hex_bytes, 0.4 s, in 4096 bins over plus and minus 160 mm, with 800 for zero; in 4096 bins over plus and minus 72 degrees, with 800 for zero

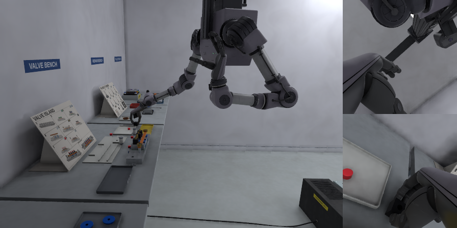R -270 518 1809, 0 100 0, -97 0 23, 23, tips 15 27 124, 22 65 125, 5 65 125, -12 42 58, -27 38 53. L 119 -28 984, -78 -62 -4, -62 78 -4, 96, tips 15 12 123, 26 -105 124, 5 -106 125, -16 -106 122, -40 -102 103. Base. Camera 545, 0 24 97, 100 -1 0

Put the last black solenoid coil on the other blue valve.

98B7B95E87FD7FF7BFEBA8008008008008008008008008007FE8167E77FD80D7F0800800800800800800000800800800800800800800800800800800800800800800800800800
